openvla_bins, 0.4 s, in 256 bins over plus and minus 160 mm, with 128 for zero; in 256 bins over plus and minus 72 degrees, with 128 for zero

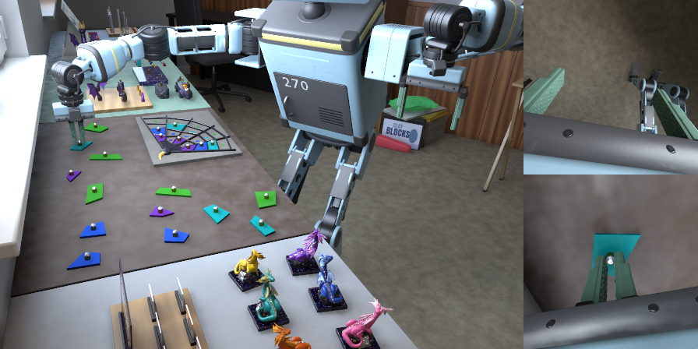R -575 -109 1387, -3 88 47, 90 -17 39, 11. L 375 -128 999, -3 89 46, -84 -28 48, 110. Base. Camera 1388, 3 -89 -46

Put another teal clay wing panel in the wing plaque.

129 111 120 128 128 128 18 128 128 128 128 128 128 255 128 128 128
